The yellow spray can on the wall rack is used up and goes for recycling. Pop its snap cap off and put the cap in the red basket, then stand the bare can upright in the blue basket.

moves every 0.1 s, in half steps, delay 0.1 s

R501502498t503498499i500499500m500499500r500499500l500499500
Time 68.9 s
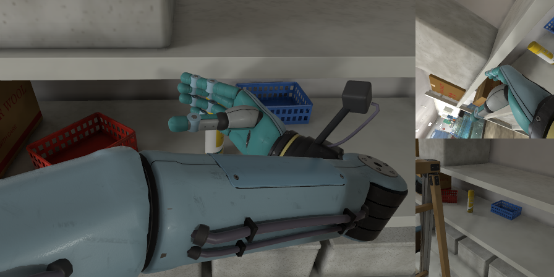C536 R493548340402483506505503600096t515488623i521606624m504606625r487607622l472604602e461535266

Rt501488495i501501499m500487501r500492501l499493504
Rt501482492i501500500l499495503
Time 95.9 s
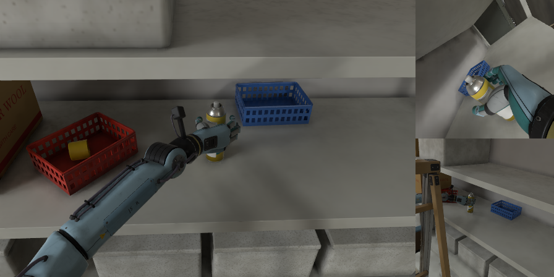C536 R508618438504518598600498496075t515502624i521592626m504591625r487593622l473594607e431625306

hold
Rt500503500i500497500m500496501r500497500l500497501
Rt500507500i500494500m500493501r500494500l500494502
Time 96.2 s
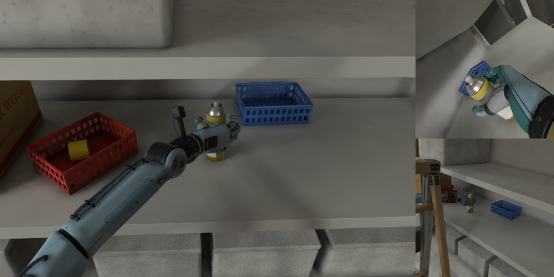C536 R508618438504518598600498496075t515502624i521592626m504591625r487593622l473594607e431625306

Rt500510500i500491500m500490500r500491500l500491501
Rt500511500i500490500m500489500r500490500l500490501
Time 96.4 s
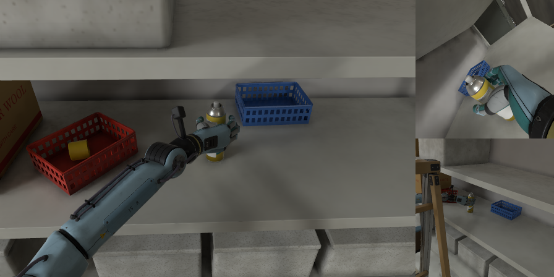C536 R508618438504518598600498496065t515506624i521587626m504586626r487588622l473589609e431625306

Rt500511500i500489500m500489500r500489500l500490500
Rt500505500i500489500m500500499r500489500l500490500
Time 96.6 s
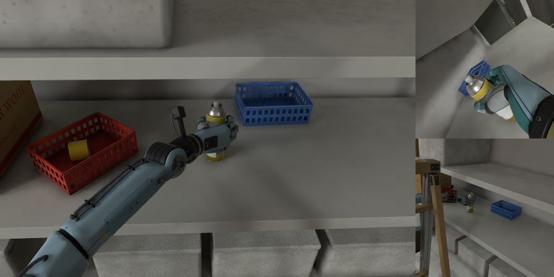C536 R508618438504518598600498496053t515512625i521581626m504580626r487582622l473582609e431625306

Rt500503500i500499500m500498499r500497500l500496500
Rt501517498i500495499m500496499r500498499
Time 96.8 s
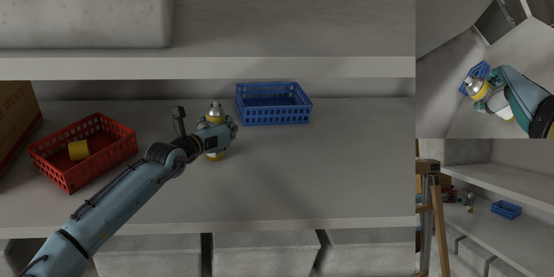C536 R508618438504518598600498496053t515511625i521578626m504580625r487578622l473576609e431625306

Rt502529495i499490498m500492499r500497499
Rt502532493i499486497m500492498
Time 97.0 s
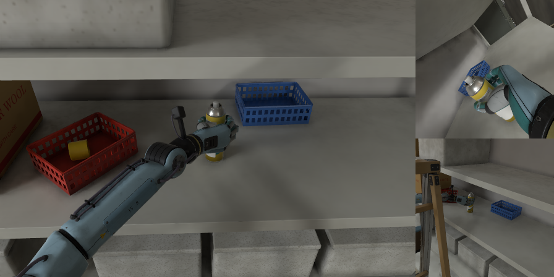C536 R508618438504518598600498496051t515513625i521578626m504579625r487579622l473576609e431625306

Rt502532493i499484497m500489498
Ri500483497m500488498l500497500
hold
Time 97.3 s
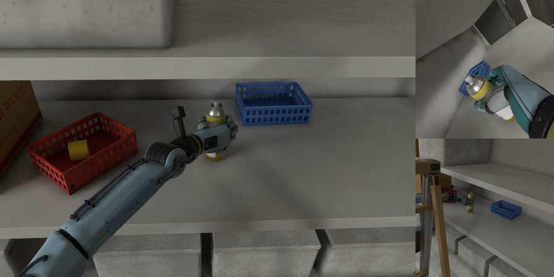C536 R508618438504518598600498496050t516514625i521578625m504579625r487579622l473576609e431625306

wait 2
R501482498
R502460501
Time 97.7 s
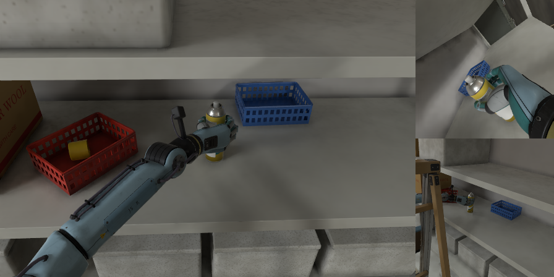C536 R508618438504518598600498496050t516513625i521578625m504579626r487579622l473574609e431625306

R510428516500498500500
R520412537500496500500e522418540
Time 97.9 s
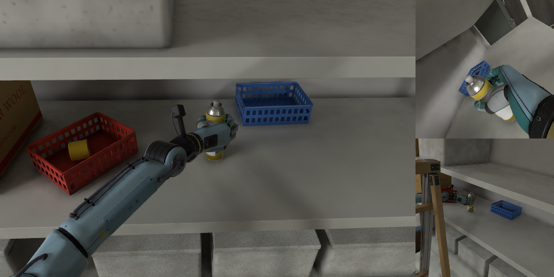C536 R508616438504519598600498496050t516513625i521578625m504579626r487578622l473574609e431623306

R536414567500492500500e541402565
R550430592500490500500e558394580
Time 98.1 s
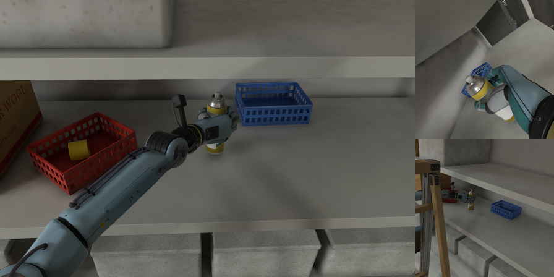C536 R509610440503519598600498497050t516513625i521578625m504579626r487578622l473574609e432617309

R559446610500488500500t501532492r501496499e576394594
R563452616502488501500e590400598
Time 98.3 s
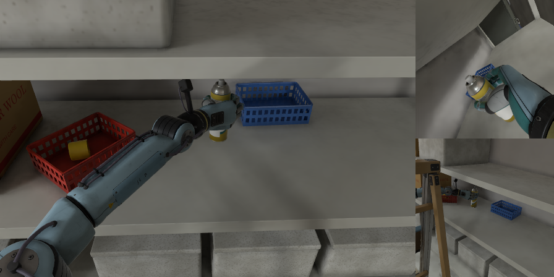C536 R513604447501519598600498500050t516513625i521578625m504579626r487578622l473574609e436610315

R564456619502486501500e599416598
R565458620502486501500e606434597
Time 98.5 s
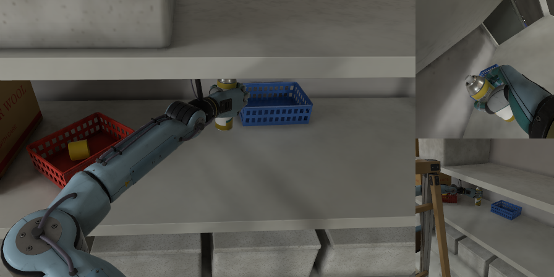C536 R517600457497519598600498503050t515514625i521578625m504579626r487578622l473574609e443602323

R574464615500486500500e614444595
R583474611500486500500e619462593
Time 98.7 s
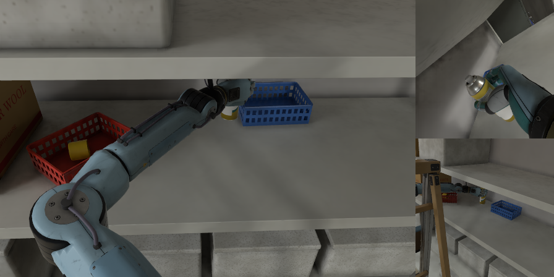C536 R522597466494519598600498507050t515514624i521578625m504579626r487579621l473574609e451596331

R593482605500486500500e622490592
R600490599502486501500
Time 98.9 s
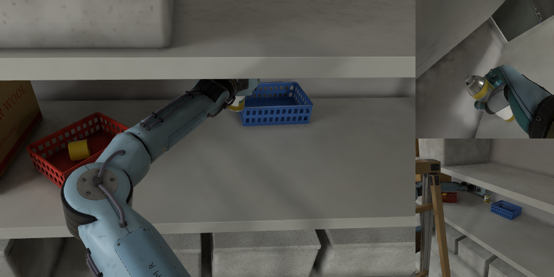C536 R528594475490519598599498510050t515514624i521578625m504579626r487579621l473574609e460593338

R606496597502486501500
R608500596500486500500
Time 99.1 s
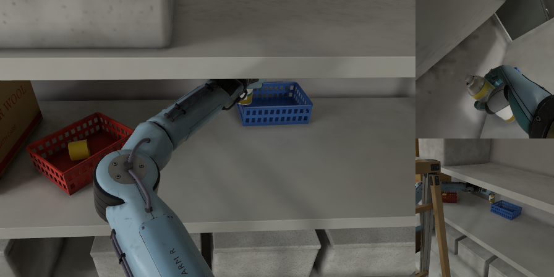C536 R536593484487519597599498514050t515514624i521578625m504579626r487579621l473574609e470593346

R609500595500486500500
R605502590500486500500e670522567
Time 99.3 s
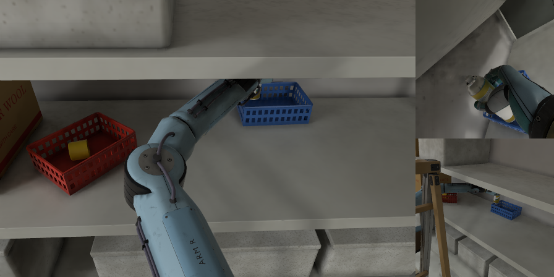C536 R544593492483519597598498518050t515514624i521578625m504579626r487579621l473574609e481595352

R575502564
R543504535
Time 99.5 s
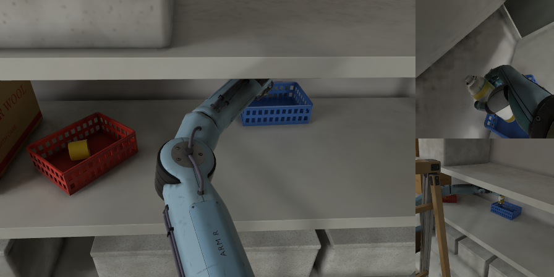C536 R552593499479519596598498521050t515514624i521578625m504579626r487579621l473574609e494596358

hold
hold
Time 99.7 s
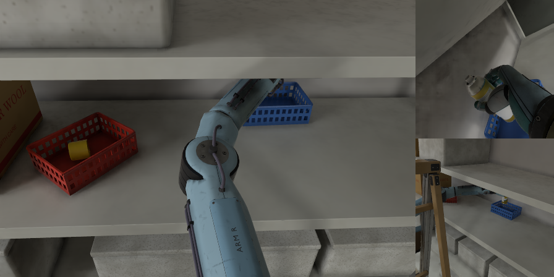C536 R557593504477519596597498523050t515514624i521578625m504579626r487579621l473574609e502597361

hold
R501500498
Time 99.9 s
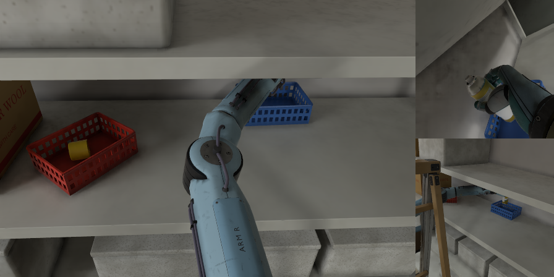C536 R557593504477519596597498523050t515514624i521578625m504579626r487579621l473574609e503598361

R501506498
R500536496503500499500
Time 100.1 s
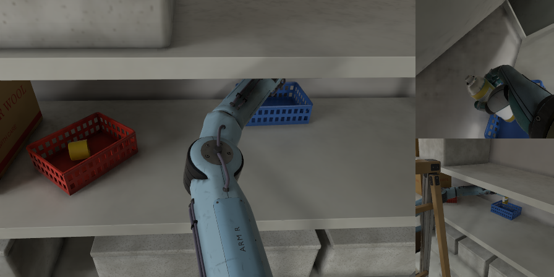C536 R558593504477519596597498523050t515514624i521578625m504579626r487579621l473574609e504598361

R499572493504500497500
R500594491504500496500
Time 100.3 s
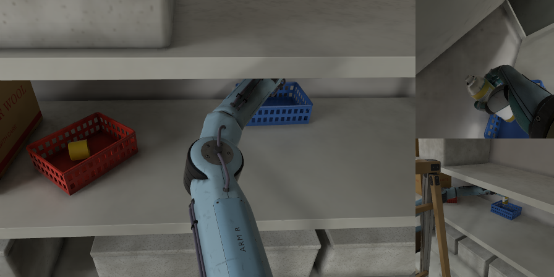C536 R558595504477518596597498524050t515514624i521578625m504579626r487579621l473574609e503598361

R501596489504500496500
R503582490504500496500
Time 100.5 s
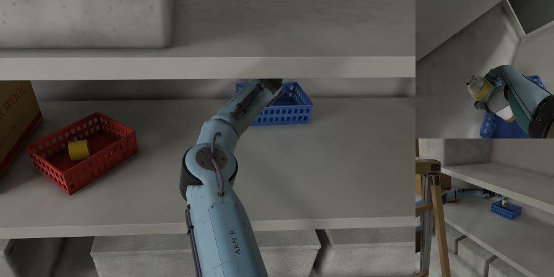C536 R557602504477518596597497524050t515514624i521578625m504579626r487579621l473574609e501604362

R499568493
R499552493505500498500
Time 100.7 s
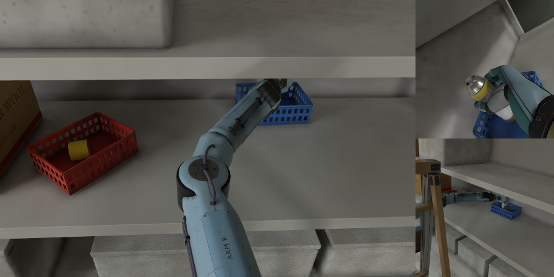C536 R558609503477517596597496524050t515514624i521578625m504579626r487579621l473574609e499612362

R501540494
R500526496
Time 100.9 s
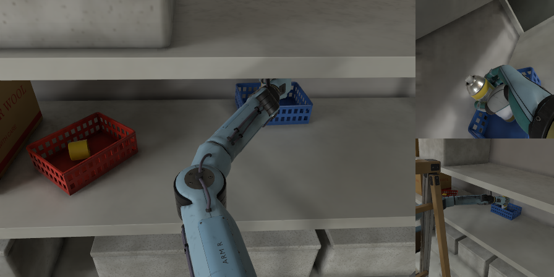C536 R557614503478516596597495524050t515514624i521578625m504579626r487579621l473574609e498617362

Rm501488497r500497500l499499500
hold
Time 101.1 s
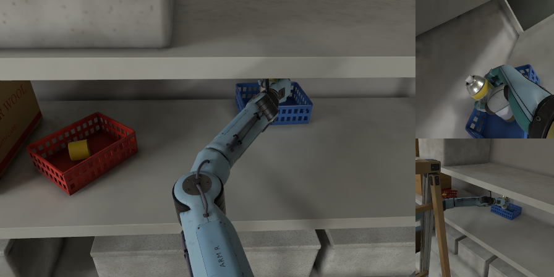C536 R557617503478515596597494523050t515514624i521578625m504579626r487579621l473574609e498621362

hold
hold
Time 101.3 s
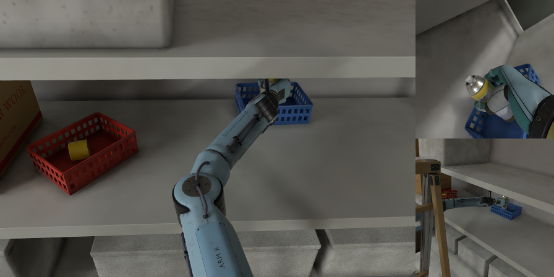C536 R557617503478515596597494523050t515514624i521578625m504579626r487579622l472573609e498621362

R502502496t500516498i500492499m500494499r500498500
Rt499500500i499500500m500499500r500500499
R501502494t500499500i500501500m500501500r500501500l500501500
hold
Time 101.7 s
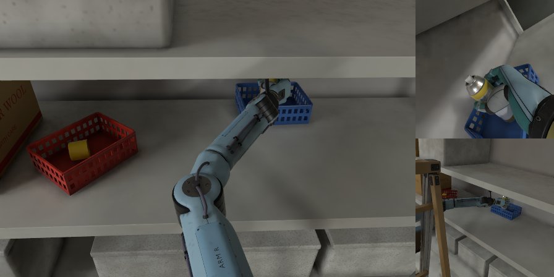C536 R557617502478515596597494523052t515511625i521579625m504579626r487579621l472573609e498622362

R501502494t500501500i500501500m500501500r500502500l500502500
R504500488t499500500i500501500m500501500l500502500
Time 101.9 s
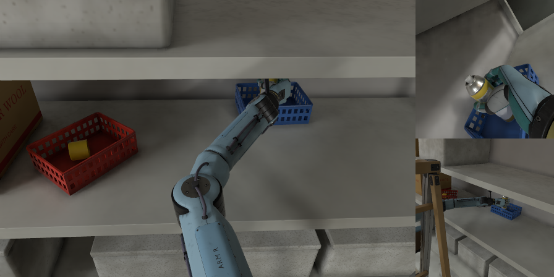C536 R557617502478515596597494524054t516511625i521580625m504580626r487580622l472574609e497622362

R510488462t500496500i500505500m500505500r500505500l500506500
R517474430t500492500i500509500m500509500r500508500l501510500e449532481
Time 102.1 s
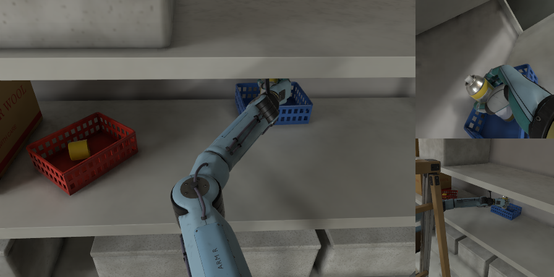C536 R558617501478515596597494524055t515511625i521581625m504581626r487581621l472576609e497622362

R522464406t500491500i500510500m500510500r500510500l501512500e438538476
R526458394t500492500i500510500m500509500r500510500l501511498e439536474
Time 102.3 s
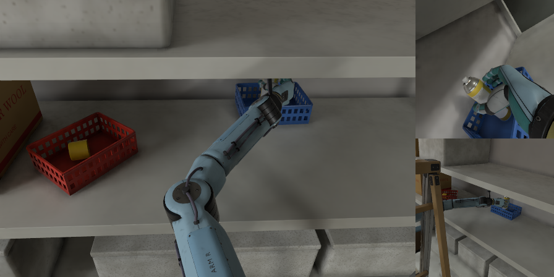C536 R559615496478515596597494523067t515506625i521587626m504587626r487587622l472583610e494624361

R529462392t500492500i500509500m500509500r500510500l500509497e447530476
R532464391t500491500i500510500m500510500r500511500l499511495e458522481
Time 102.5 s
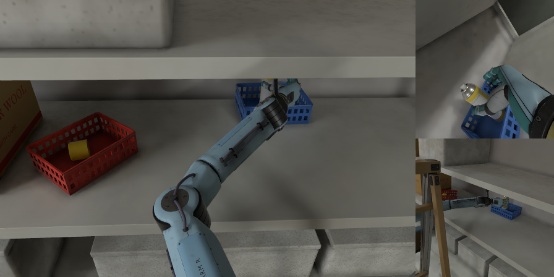C536 R561612487478515596597494523078t515500625i521594626m504593626r487593622l473590609e489627359

R535468390t500491499m500510499r500510500l499510496e462520481
R536470388i500504499m500506499r500506500e470516485
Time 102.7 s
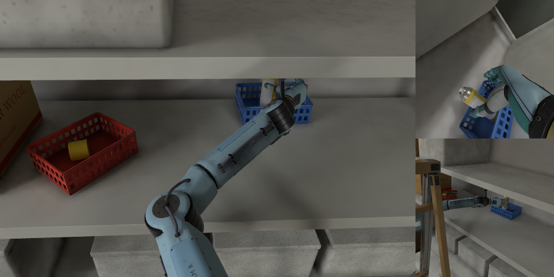C536 R564609479478515596597494523091t515494625i521601626m504600626r487601622l473594607e485630357

R536472388r500502500l499507497e475512488
R535474394e482508491
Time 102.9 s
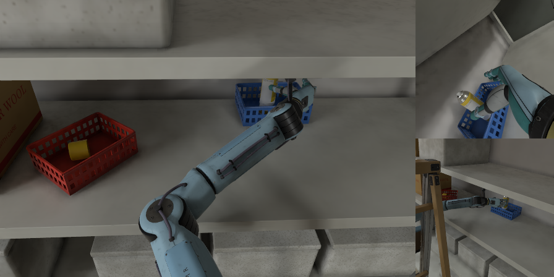C536 R567606470478515596597494523096t515491624i521601626m504604625r487605622l472599605e482631355

R525480423e487504494
R513490455e495500497
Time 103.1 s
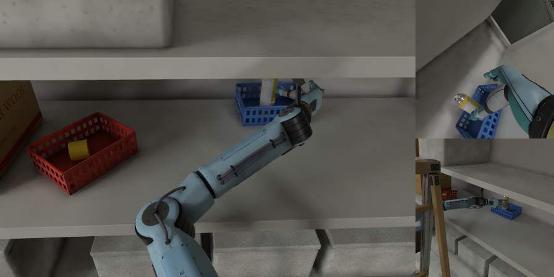C536 R569604462478515596597494523096t515490624i521599626m504604625r487605622l472601604e480632354

Re498500499
hold
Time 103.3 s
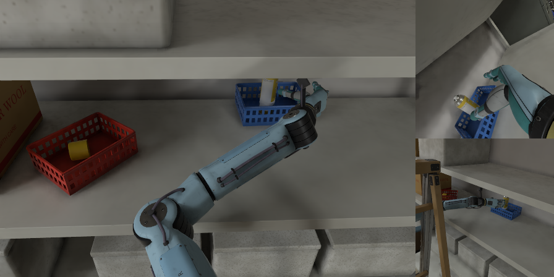C536 R570603458478515596597494523096t515490624i521599626m504604625r487605622l472601604e479632354

hold
R501500498
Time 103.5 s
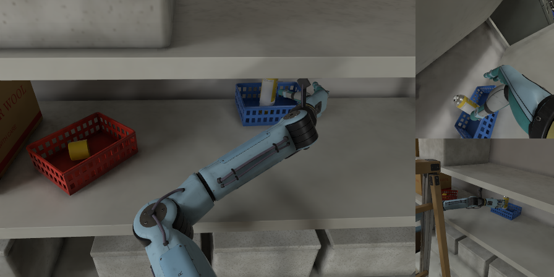C536 R570604458477515596597494524096t515490624i521599626m504604625r487605622l472601604e479632354

hold
hold
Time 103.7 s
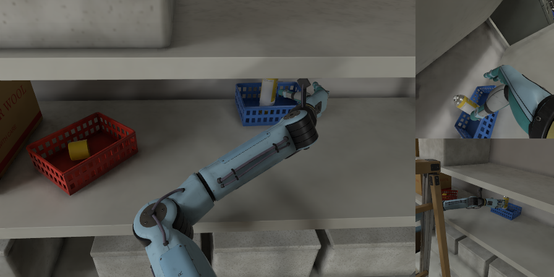C536 R570604458478515596597494524096t515490624i521599626m504604625r487605622l472601604e479632354

R501500498
hold
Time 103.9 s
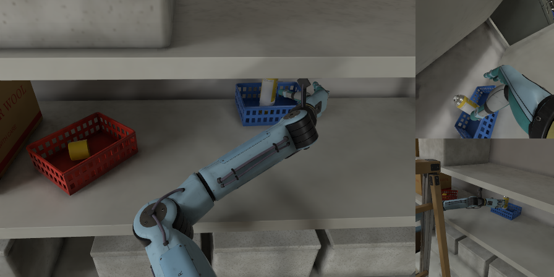C536 R570603458478515596597494524096t515490624i521599626m504604625r487605622l472601604e479632354

hold
R501500498
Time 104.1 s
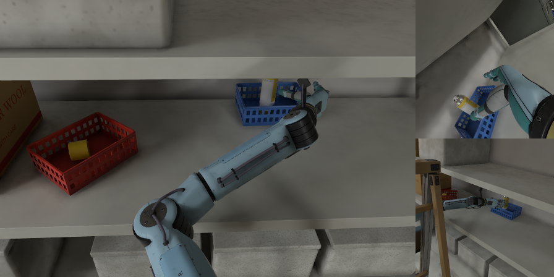C536 R570603458478515596597494524096t515490624i521599626m504604625r487605622l472601604e479632354

done
